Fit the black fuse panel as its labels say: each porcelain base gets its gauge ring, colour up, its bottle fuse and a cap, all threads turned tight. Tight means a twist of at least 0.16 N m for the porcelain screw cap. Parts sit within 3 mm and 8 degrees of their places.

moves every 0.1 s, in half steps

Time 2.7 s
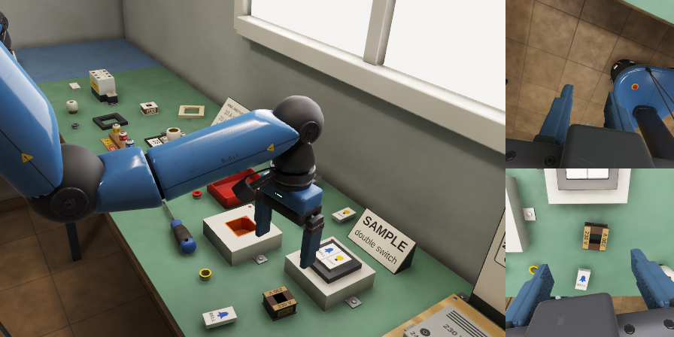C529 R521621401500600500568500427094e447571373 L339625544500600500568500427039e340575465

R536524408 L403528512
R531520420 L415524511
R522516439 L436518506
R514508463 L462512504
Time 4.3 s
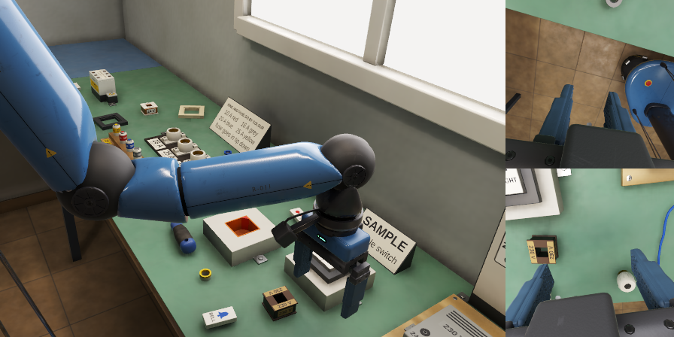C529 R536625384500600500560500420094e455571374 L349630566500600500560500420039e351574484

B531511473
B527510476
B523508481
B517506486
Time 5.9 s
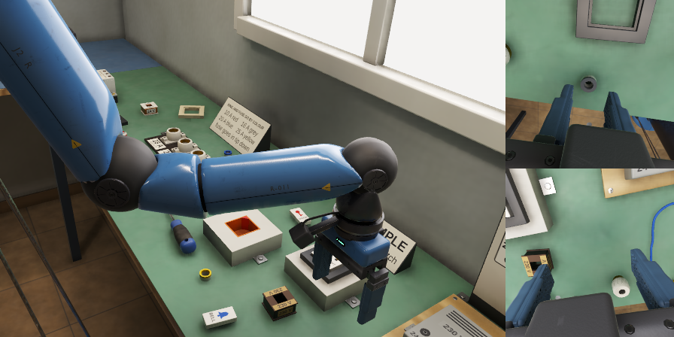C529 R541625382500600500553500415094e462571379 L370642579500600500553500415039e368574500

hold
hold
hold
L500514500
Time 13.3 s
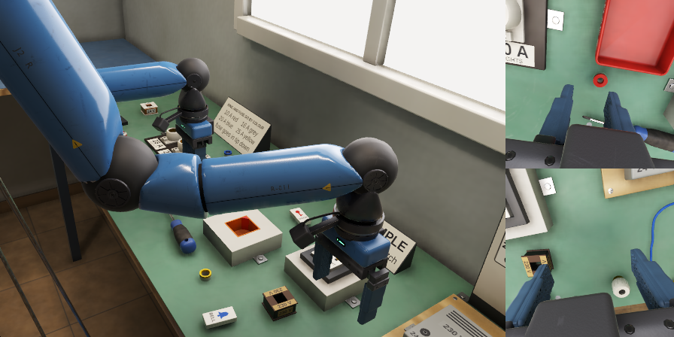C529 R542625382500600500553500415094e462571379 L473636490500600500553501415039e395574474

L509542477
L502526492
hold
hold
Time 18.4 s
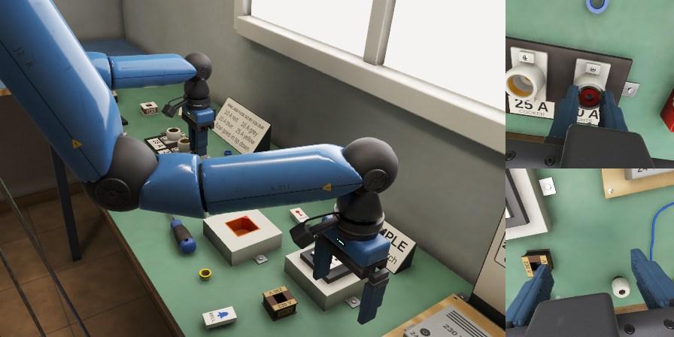C529 R542625382500600500553500415094e462571379 L471642527500600500553500415035e402569489

hold
hold
hold
L500474496
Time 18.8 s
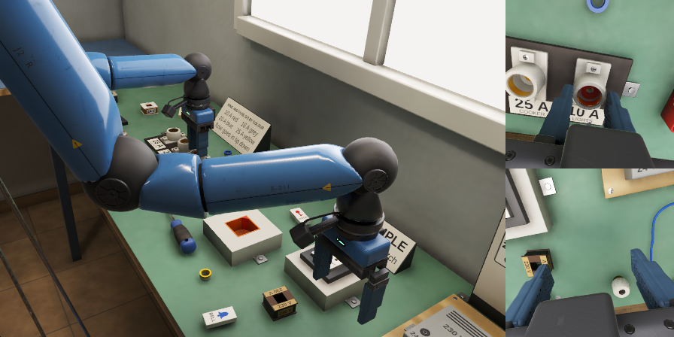C529 R542625382500600500553500415094e462571379 L471642527500600500553500415039e402570489

L503450484
L507450450
L509462414
L512478397
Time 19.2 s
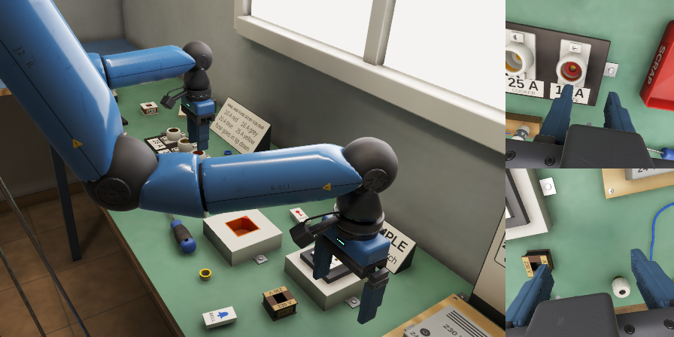C529 R542625382500600500553500415094e462571379 L472632517500600500553500415039e399572484

L515492391
L515498391
L515500393
L513502393
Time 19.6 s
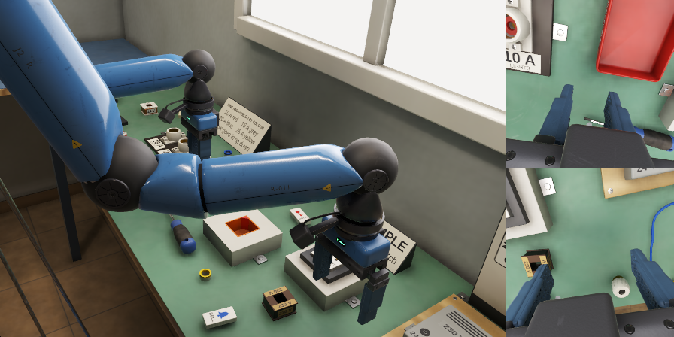C529 R542625382500600500553500415094e462571379 L475631492500600500553501415039e397574475

L513500391
L515498391
L515498393
L515500393
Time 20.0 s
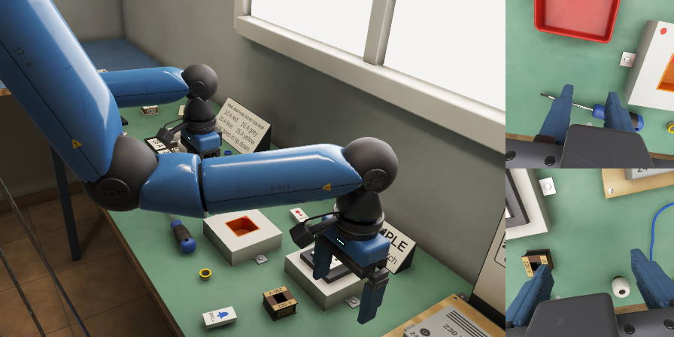C529 R542625382500600500553500415094e462571379 L478631468500600501553501415039e398573469

L515500391
L515500391
L515498393
L513500393
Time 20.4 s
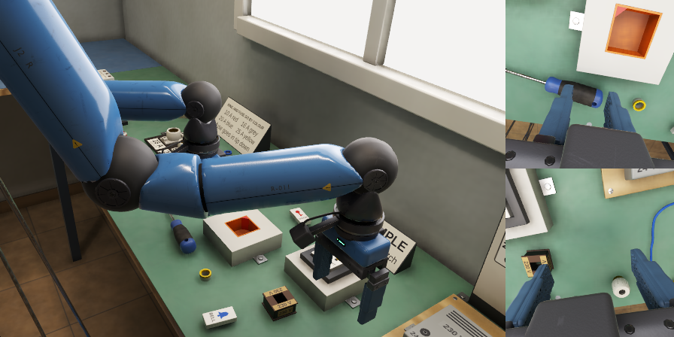C529 R542625382500600500553500415094e462571379 L481631444500600500553501415039e404571461

L515504393
L514516397
L512530407
L508542436
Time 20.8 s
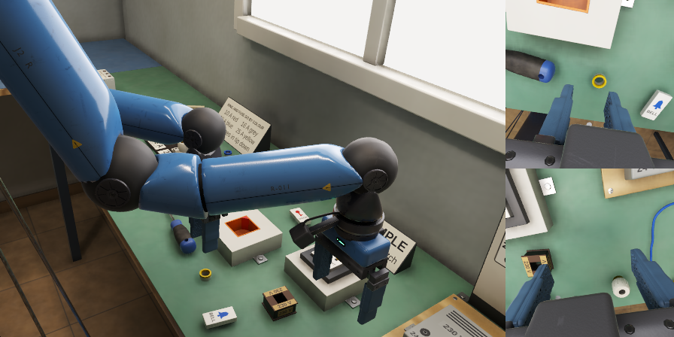C529 R542625382500600500553500415094e462571379 L484635421500600501553501415039e411565451

L504544470
L500528492
hold
hold
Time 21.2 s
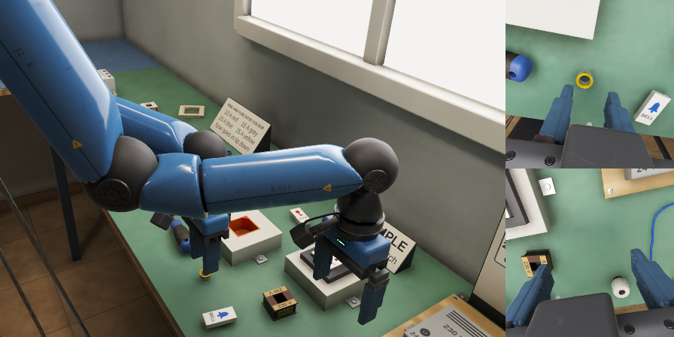C529 R542625382500600500553500415094e462571379 L485641416500600500553500415039e414563448

hold
L500514508
L501526514
L501532510
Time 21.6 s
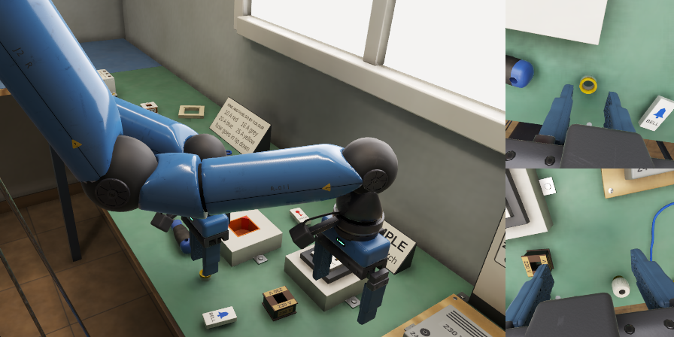C529 R542625382500600500553500415094e462571379 L485644418500600500553500415039e415563449

L500532504
L500526502
L500516500
hold
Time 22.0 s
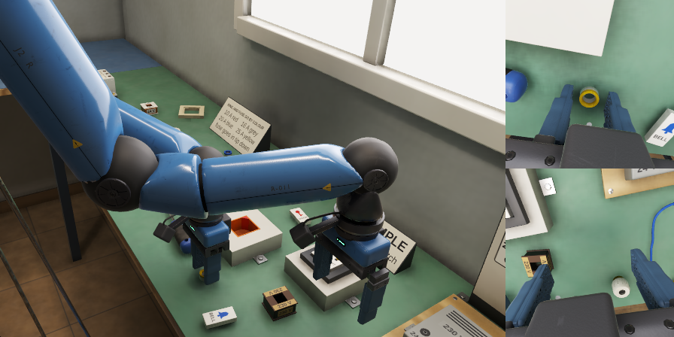C529 R542625382500600500553500415094e462571379 L485650419500600500553500415039e417561448

L498502500
L500500500500502500461
L500500500
hold
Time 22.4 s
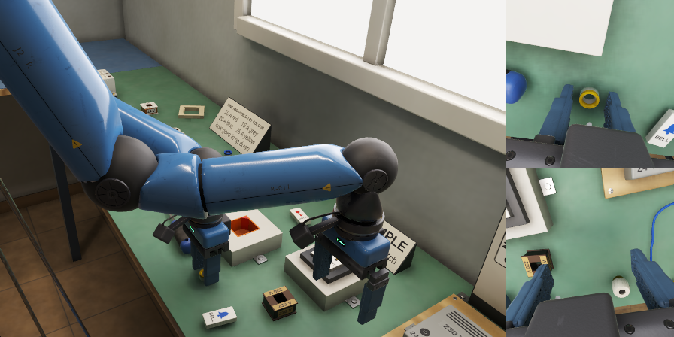C529 R542625382500600500553500415094e462571379 L485650419500600500552500415039e417561448

hold
hold
hold
hold
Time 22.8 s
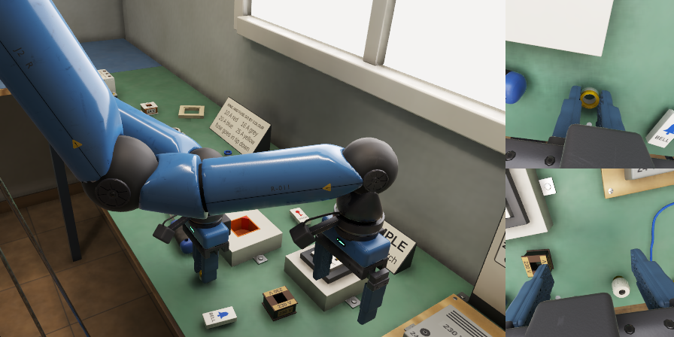C529 R542625382500600500553500415094e462571379 L485650419500600500552500415022e417561448

hold
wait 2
L500474500
L500446502
L495426518
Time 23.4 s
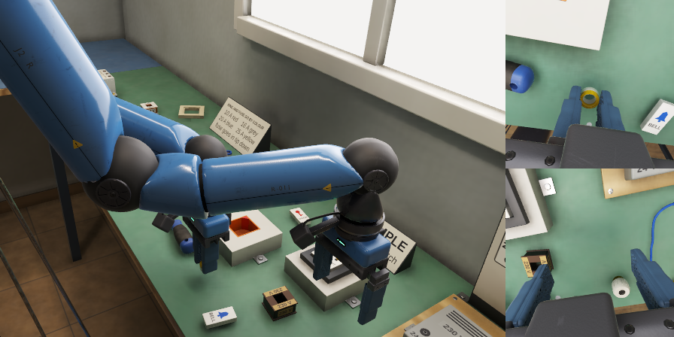C529 R542625382500600500553500415094e462571379 L485643419500600500552500415022e415563449

L490416537
L486434565
L482460589
L480482601
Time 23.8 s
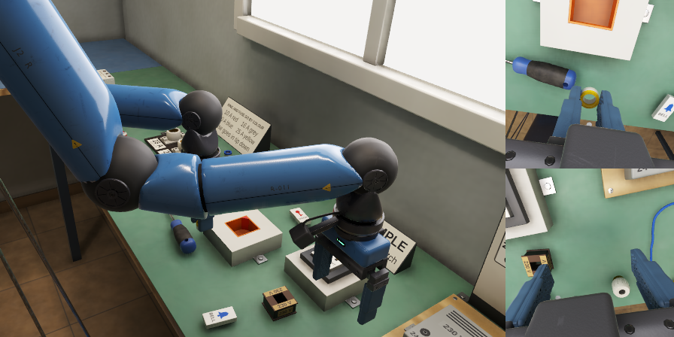C529 R542625382500600500553500415094e462571379 L482630435500600499552499415022e406569457

L478494605
L478500605
L478500605
L480500605
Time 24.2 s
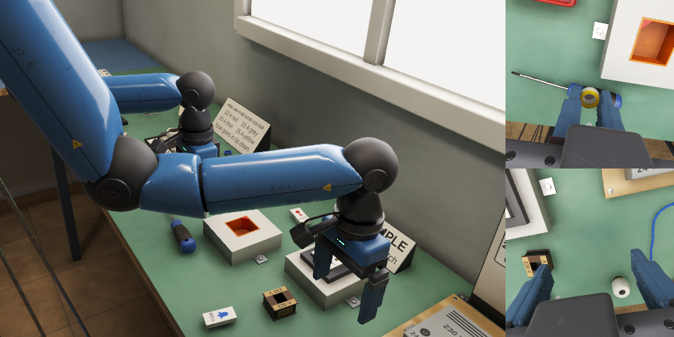C529 R542625382500600500553500415094e462571379 L477630459500600499552499415022e398573465

L480500603
L480500603
L478500603
L478500603
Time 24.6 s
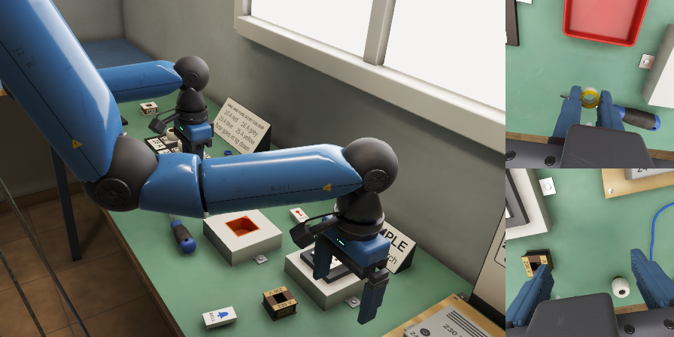C529 R542625382500600500553500415094e462571379 L472630482500600499552499415022e394575472

L478500603
L480500603
L480500603
L480500603
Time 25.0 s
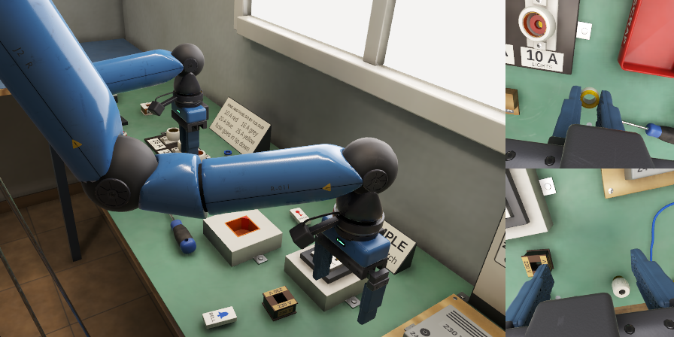C529 R542625382500600500553500415094e462571379 L468630505500600499552500415022e393575477

L480498603
L480498603
L480500603
L480500603
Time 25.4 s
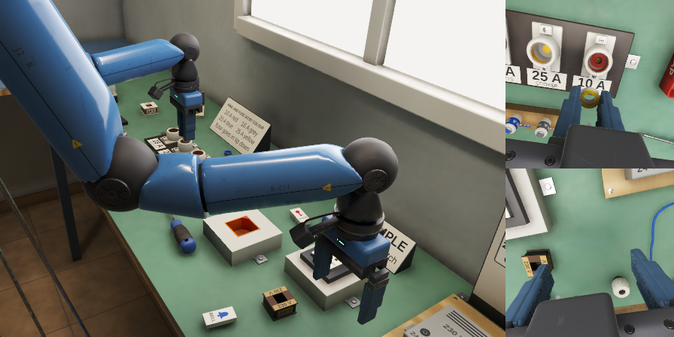C529 R542625382500600500553500415094e462571379 L463630528500600499552500415022e395573485

L480498599
L483498579
L488498557
L492498530
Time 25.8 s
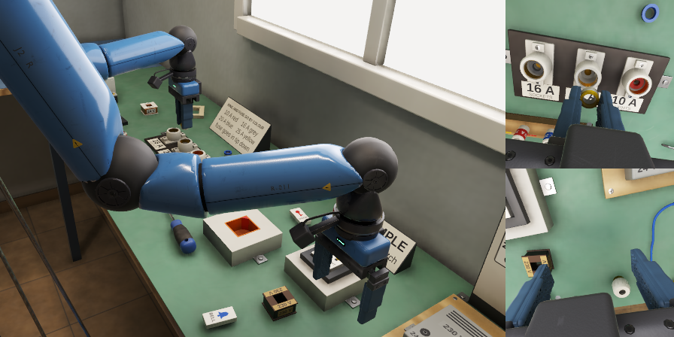C529 R542625382500600500553500415094e462571379 L460630544500600500552500415022e398570494

hold
hold
hold
hold
hold
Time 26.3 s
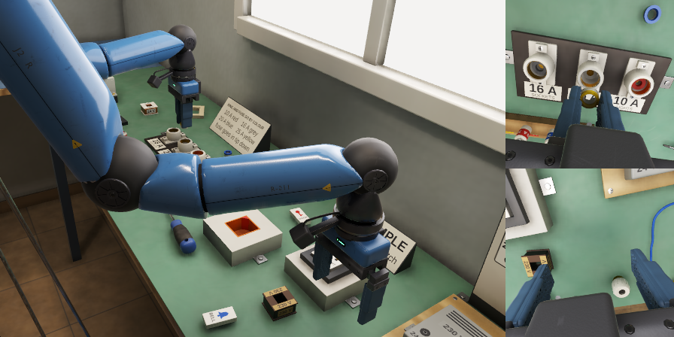C529 R542625382500600500553500415094e462571379 L460630544500600500552500415022e398570494

L500518500500500498500
L500534498
L500538498
L500536500
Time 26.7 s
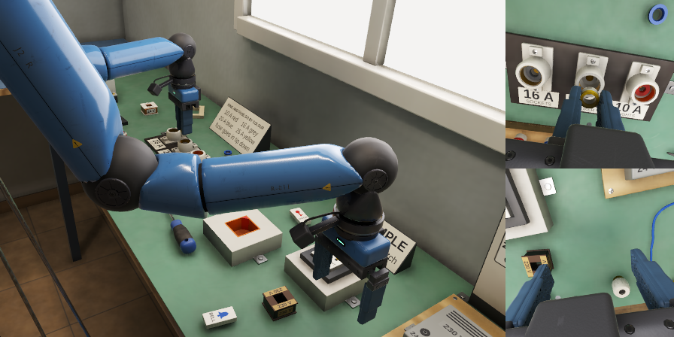C529 R542625382500600500553500415094e462571379 L460636544500600500552500415022e398570494

L500530500
L500522500
L500514500
L500510500500500500517
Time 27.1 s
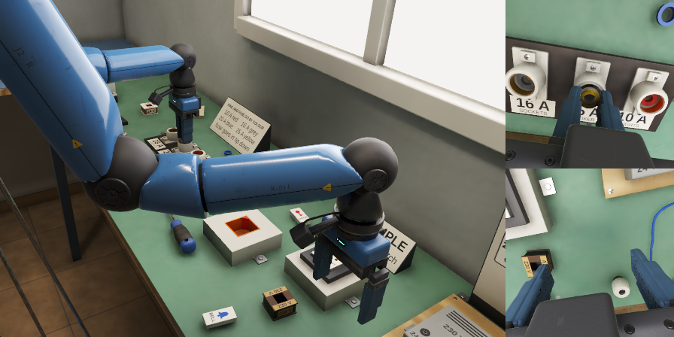C529 R542625382500600500553500415094e462571379 L460641544500600500552500415022e398570494

L500504500
hold
hold
hold
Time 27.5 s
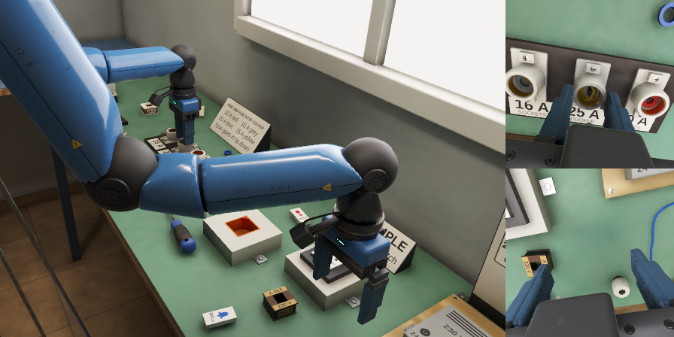C529 R542625382500600500553500415094e462571379 L460642544500600500552500415039e398569495

hold
hold
hold
L496474502
L486452503
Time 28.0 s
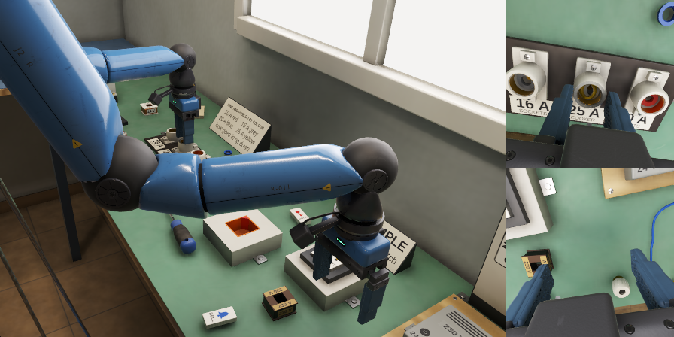C529 R542625382500600500553500415094e462571379 L460640544500600500552500415039e398570494

L453450511
L419462521
L400478528
L394492530
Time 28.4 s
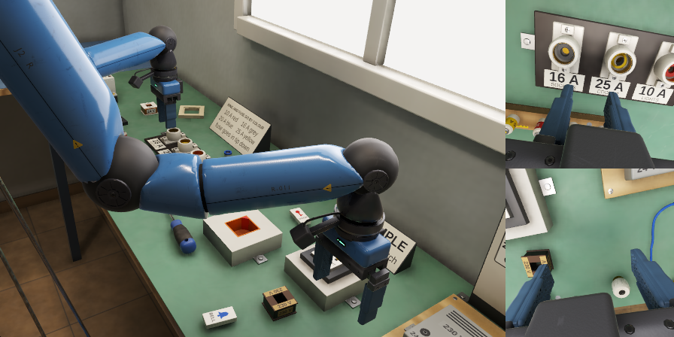C529 R542625382500600500553500415094e462571379 L444631549501600500552500415039e388574491

L394500530
L394500530500498502500
L396500528
L400502528
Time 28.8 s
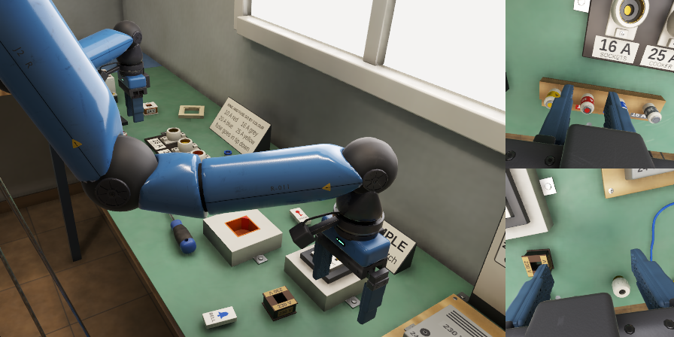C529 R542625382500600500553500415094e462571379 L421631555501600500553499415039e378576488

L418506523
L443508517
L471506508
L492502502
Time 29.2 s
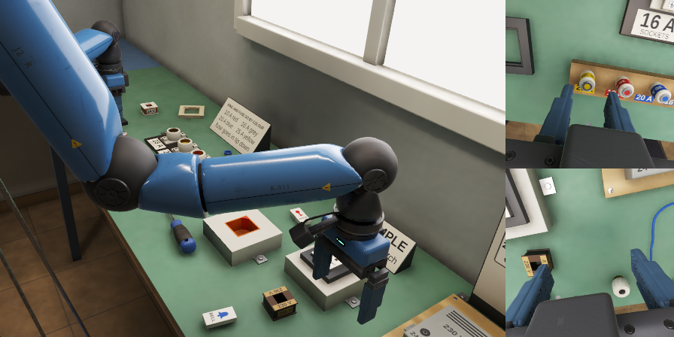C529 R541625382500600500553500415094e462571379 L408632559501600500553499415039e375577486

hold
hold
L500518502
L500538506
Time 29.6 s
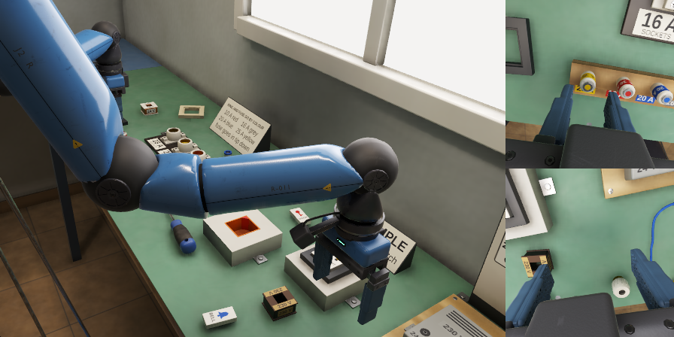C529 R542625382500600500553500415094e462571379 L408634559500600500553500415039e375577486

L500544504
L500540502
L500530500
L500518498
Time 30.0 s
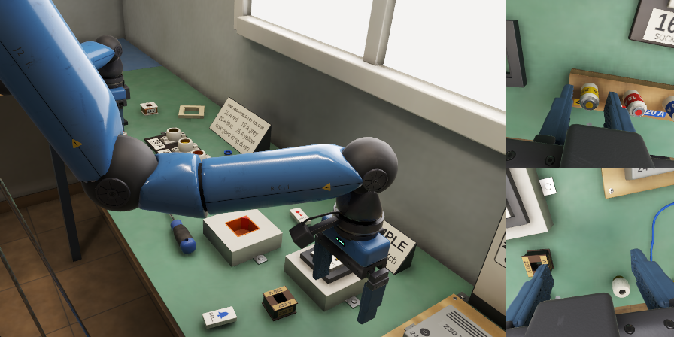C529 R542625382500600500553500415094e462571379 L408643560500600500553500415039e375577487

hold
hold
L498500500500500500461
hold
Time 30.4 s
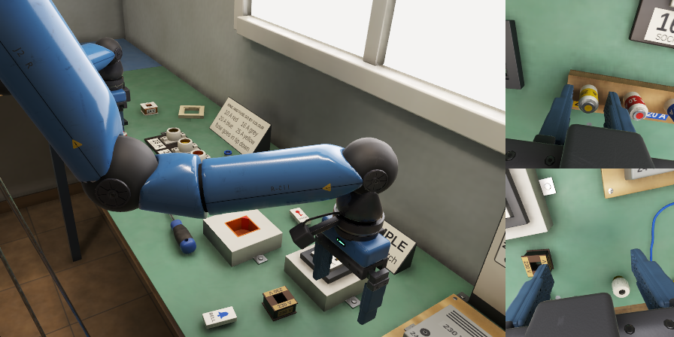C529 R542625382500600500553500415094e462571379 L408644559500600500553500415039e375577487

hold
hold
L500498500
hold
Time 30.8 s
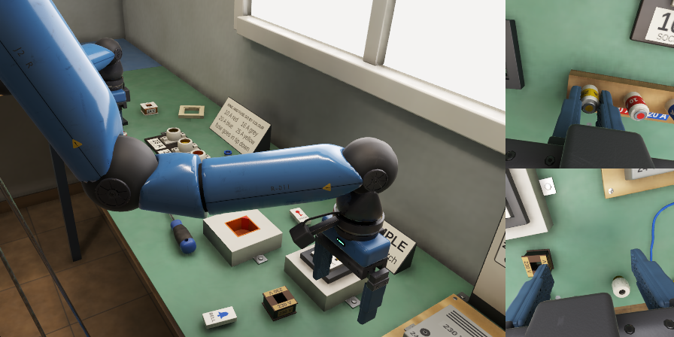C529 R542625382500600500553500415094e462571379 L407644560500600500553500415021e375577487

hold
hold
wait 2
L500476500
L502450500
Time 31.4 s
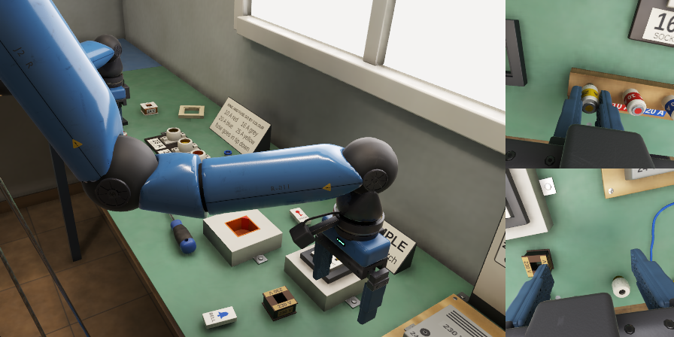C529 R542625382500600500553500415094e462571379 L408640560500600500553500415021e375577487

L514430495
L533424490
L561444482
L584472475
